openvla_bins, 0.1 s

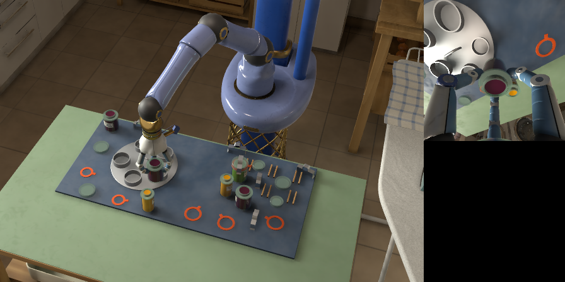R -189 81 1873, -2 70 72, 14 71 -69, 47, tips 0 -31 146, 28 17 146, -27 16 146. Base. Camera 1537, 3 -70 -72

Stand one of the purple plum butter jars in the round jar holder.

112 125 135 128 128 128 58 128 128 128 128 128 128 128 128 128 128 128 128
